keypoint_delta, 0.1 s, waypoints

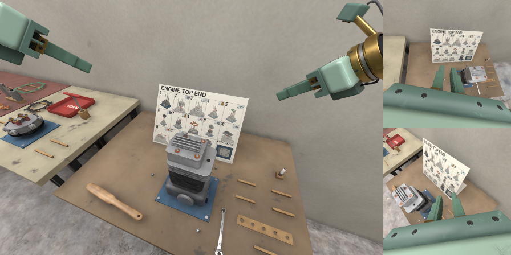R 230 166 315, -38 72 58, 81 -4 58, 22. L -233 99 313, 41 71 58, 82 0 -58, 15. Base. Head 0 41. Camera 567, 0 66 75, 100 0 0

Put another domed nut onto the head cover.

R478542520512522476514517487 L500500501500501500500501500 B500500500 E498500
